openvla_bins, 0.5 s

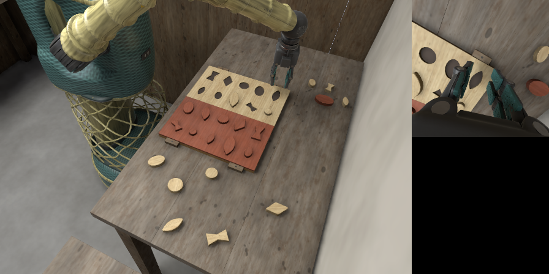R 287 -223 1176, 0 62 78, 98 17 -13, 41. Base. Camera 852, 0 -62 -78

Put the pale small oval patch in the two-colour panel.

209 112 152 128 129 130 93 128 128 128
